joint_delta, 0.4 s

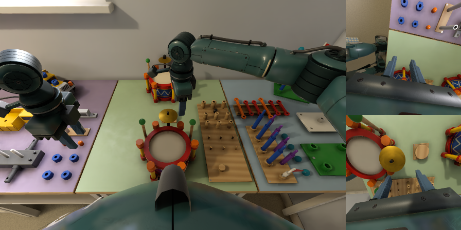R joints 87 15 -90 80 86 -88 -35, 503 -24 161, 2 1 -100, 99 17 2, 65. L joints 108 70 -110 129 93 -84 -33, 345 268 189, 0 0 -100, 100 -2 0, 36. Torso joints 368. Base. Head 0 48. Camera 108 -1 547, 67 0 -74, 0 -100 0

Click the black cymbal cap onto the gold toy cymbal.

R460568499442468545712467 L500500500500500499500500
